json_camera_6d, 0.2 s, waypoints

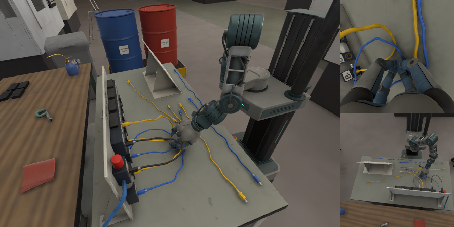R 15 135 784, -57 53 62, 42 84 -34, 0, tips 0 -9 158, 9 0 158, 0 9 158, -9 0 159. Base. Camera 632, -6 -76 -65
{"arm": {"position": [0.015, 0.135, 0.784], "rotation": [0.705, -0.064, 0.706, 0.415, 0.844, -0.338], "gripper": 0.000, "thumb": [0.000, -0.009, 0.158], "index": [0.009, 0.000, 0.158], "middle": [0.000, 0.009, 0.158], "ring": [-0.009, 0.000, 0.159]}, "base": [0.000, 0.000, 0.000]}

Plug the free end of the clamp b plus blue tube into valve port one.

{"arm": {"position": [0.036, 0.139, 0.778], "rotation": [0.705, -0.065, 0.706, 0.416, 0.844, -0.337], "gripper": 0.000, "thumb": [0.000, 0.020, 0.139], "index": [-0.030, 0.000, 0.127], "middle": [0.000, -0.029, 0.127], "ring": [0.031, 0.000, 0.126]}, "base": [0.000, 0.000, 0.000]}
